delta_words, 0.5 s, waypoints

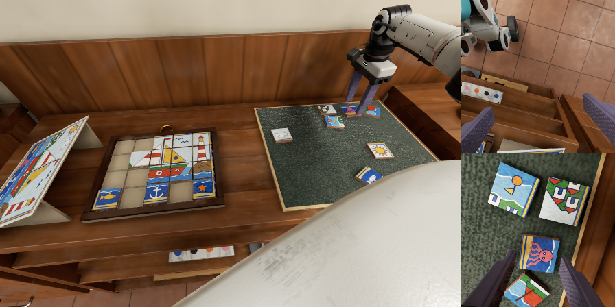R 440 421 583, 12 99 2, -14 0 99, 63. L -416 183 -75, 0 100 0, -87 0 -50, 128. Base. Head -30 50. Camera 466, 0 77 64, 100 0 0

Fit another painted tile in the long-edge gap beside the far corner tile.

R left 2 down 17 away 1 cw 1 B500500500 E501499
